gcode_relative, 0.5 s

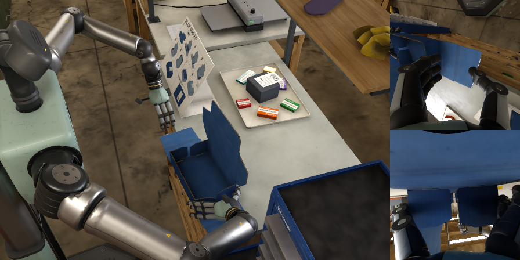R 538 -136 31, -4 88 -48, -100 -5 -1, 126, tips 0 -97 131, 23 102 129, 0 90 139, -23 99 132. L 485 236 107, 0 -52 -86, -1 85 -52, 55, tips 0 37 145, 23 -36 147, 0 -36 147, -23 -35 146. Base. Camera 156 -859 1225, 27 64 -72, 92 -40 -1

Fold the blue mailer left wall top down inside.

T1 G91 G1 X0.0 Y0.6 Z0.1
T2 G91 G1 X-5.4 Y31.7 Z-74.8 A-7.5 B-0.2 C-0.1 S33.3
T2 M100 (thumb) 0.0 -5.0 0.1
T2 M100 (index) 0.0 6.0 0.1
T2 M100 (middle) 0.0 6.0 0.1
T2 M100 (ring) 0.0 5.6 0.1
